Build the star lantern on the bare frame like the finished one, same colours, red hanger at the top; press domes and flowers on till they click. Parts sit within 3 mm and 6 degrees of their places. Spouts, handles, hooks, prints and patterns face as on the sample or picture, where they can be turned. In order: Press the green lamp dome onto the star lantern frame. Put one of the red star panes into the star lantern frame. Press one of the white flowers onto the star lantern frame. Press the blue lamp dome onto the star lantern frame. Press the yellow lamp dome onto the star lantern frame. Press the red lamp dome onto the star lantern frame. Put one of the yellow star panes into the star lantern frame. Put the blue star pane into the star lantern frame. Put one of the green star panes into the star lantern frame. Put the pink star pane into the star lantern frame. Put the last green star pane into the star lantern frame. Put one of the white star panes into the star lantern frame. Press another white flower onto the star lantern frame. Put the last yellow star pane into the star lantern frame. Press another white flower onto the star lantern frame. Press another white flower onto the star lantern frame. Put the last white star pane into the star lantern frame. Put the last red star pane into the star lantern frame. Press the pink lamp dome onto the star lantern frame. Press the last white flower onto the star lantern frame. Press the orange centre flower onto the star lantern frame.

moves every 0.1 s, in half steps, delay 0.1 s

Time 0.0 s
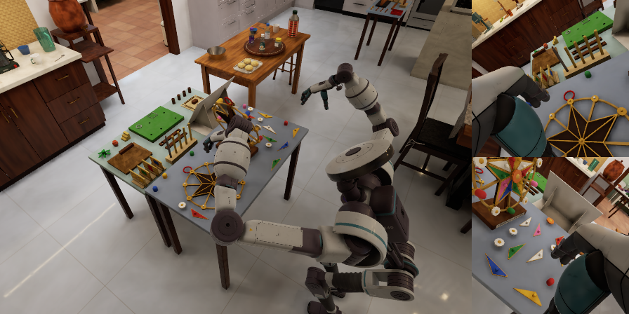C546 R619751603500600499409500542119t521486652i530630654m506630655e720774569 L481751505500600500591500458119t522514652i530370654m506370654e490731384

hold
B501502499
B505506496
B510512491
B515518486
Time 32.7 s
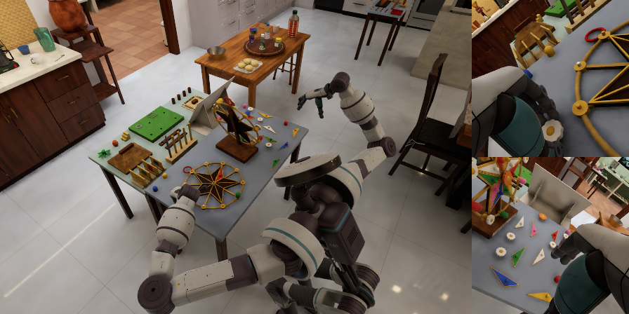C546 R609751586500600499422500562119t521486652i530630654m506630655e700774529 L426815471496600502572504431034t522472653i534417655m509418654e430761336

Lt501480496i499511498m500505498
Lt502474493i498513496m500509496
Lt502479495i498511497m500508497
Lt502481495
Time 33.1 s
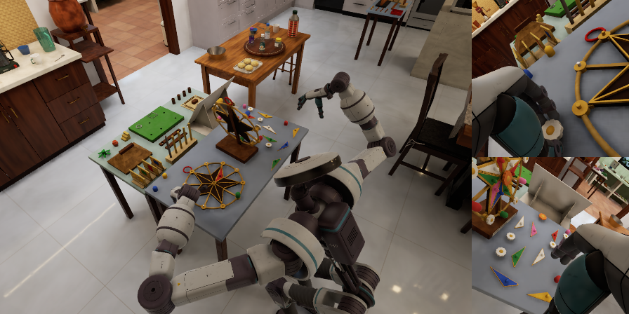C546 R609751586500600499422500562119t521486652i530630654m506630655e700774529 L426815471496600502572504431030t521469653i534419655m509418654e430761336

hold
hold
L500488500
L501476502e498482501
L504456507500504500500
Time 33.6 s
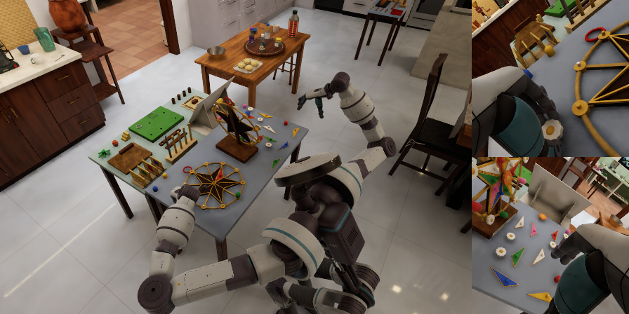C546 R609751586500600499422500562119t521486652i530630654m506630655e700774529 L426814471496600502572504431030t521469653i534419655m509418654e430760336

L508446514500510500500
L515452529499520498500
L523466543499528498500
L527478550499532498500
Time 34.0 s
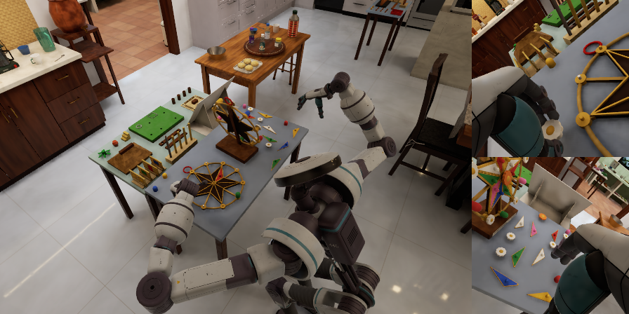C546 R609751586500600499422500562119t521486652i530630654m506630655e700773529 L428805475497600502565504424030t521469653i534419655m509418654e429757340

L527486548502532499500e493492533
L520506534502522499500t502479495i499512497m499509497
L511524517502512499500
L506534507t502481495i498511497m500508497
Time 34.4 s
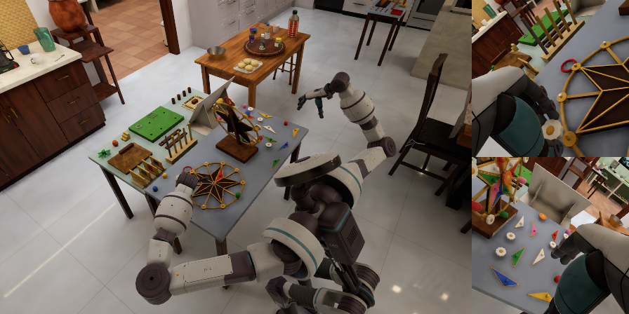C546 R609751587500600499422500562119t521486652i530630654m506630655e700774529 L433804484498600503550504413030t521469653i534419655m508418654e428757345

L501530502500502500500
L500518500
hold
hold
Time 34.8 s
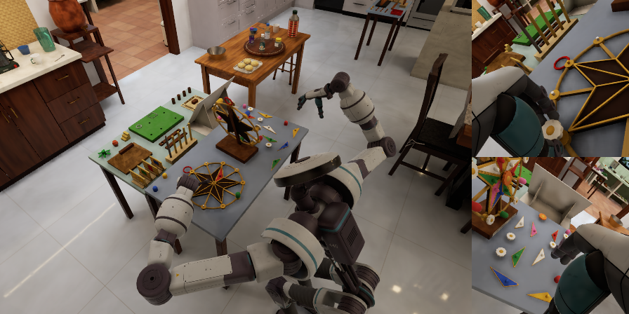C546 R609751586500600499422500562119t521486652i530630654m506630655e700774529 L433809484498600503549503413030t521469653i534419655m509418654e428759345

hold
hold
L500502500501498498500
L501506502
L500508500
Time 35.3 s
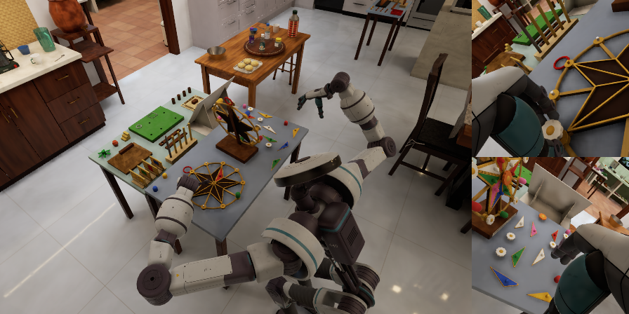C546 R609751586500600499422500562119t521486652i530630654m506630655e700774529 L433809484499600504549504413030t521469653i534419655m509418654e428759345

L500510500
L500510500
L500512500
L500510500
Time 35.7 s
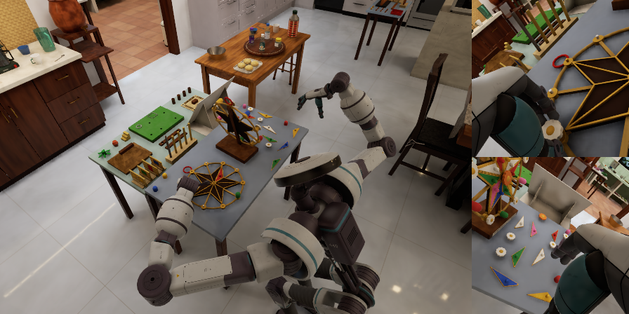C546 R609751586500600499422500562119t521486652i530630654m506630655e700774529 L433811484499600504549504413030t521469653i534419655m509418654e428760345

L500510500
L500510500
L500512500
L500516500t503477494i498512496m499509497
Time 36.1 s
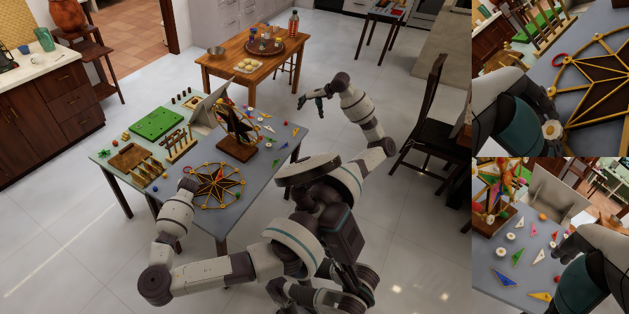C546 R610751586500600499422500562119t521486652i530630654m506630655e700774529 L433812484499600504549504413030t521469653i534419655m509418654e428761345

L500518500t503475493i498514496m499510497
L500522500t504472491i498515495m500511495
L499524498m500511496
L499528498t503472492e500502500
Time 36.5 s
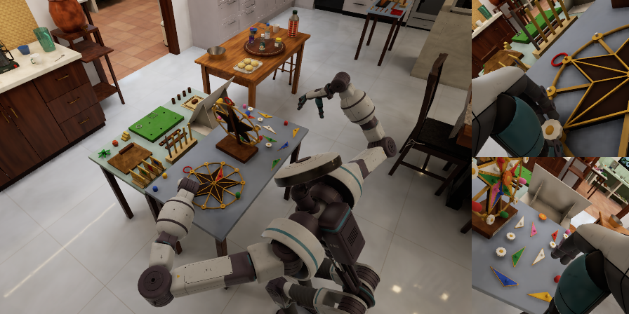C546 R610751586500600499422500562119t521486652i530630654m506630655e700774529 L433813484499600504549504413029t521468653i534420654m509419653e428762345

L500528500
L500528500
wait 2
L496504501500500500500
hold
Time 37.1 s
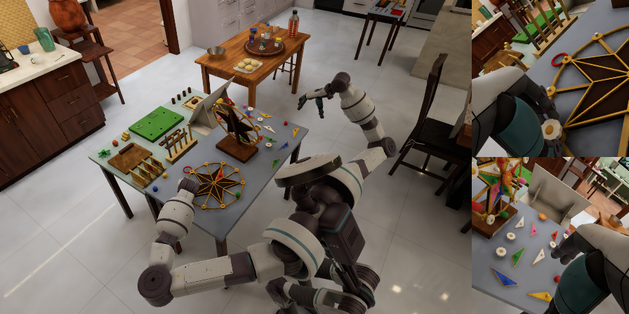C546 R610751586500600499422500562119t521486652i530630654m506630655e700774529 L433813484499600504549505413029t521468653i534420654m508419653e428761345

hold
hold
L500500500
hold
